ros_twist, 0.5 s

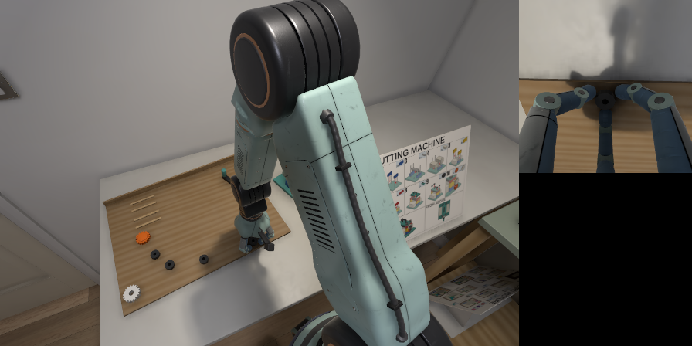R 324 -50 25, -1 0 -100, 63 77 0, 30, tips 0 -22 147, 20 11 147, -20 12 146. Base. Head -39 48. Camera 34 160 722, 52 -42 -74, -63 -78 0

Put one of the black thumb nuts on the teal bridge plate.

twist: {linear: {x: 0.000, y: 0.000, z: 0.000}, angular: {x: 0.00, y: 0.00, z: 0.00}}
gripper: {position: 0.007}
thumb: {thumb_x: 0.000, thumb_y: 0.008, thumb_z: -0.001}
index: {index_x: -0.007, index_y: -0.003, index_z: -0.001}
middle: {middle_x: 0.004, middle_y: -0.003, middle_z: 0.001}
cmd_vel: {linear: {x: 0.000, y: 0.000}, angular: {z: 0.000}}
head: {pan: 0.00, tilt: 0.00}
